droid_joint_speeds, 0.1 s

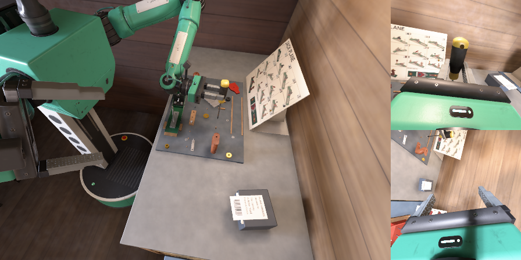R joints 72 73 -22 116 -73 69 -98, 507 -324 487, 66 65 -37, 12 40 91, 110. L joints 112 25 -126 123 6 -94 -57, 646 104 236, 100 7 0, 7 -100 0, 32. Torso joints 610. Base. Camera 693 -435 716, -15 57 -81, 95 31 4

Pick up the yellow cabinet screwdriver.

[-0.18, -0.58, -0.22, -0.22, -0.08, -0.01, 0.50, 0.00, -0.25, -0.08, -0.14, -0.06, -0.23, -0.12, 0.15, 0.99, 0.135, 0.000, 0.000, 0.00]
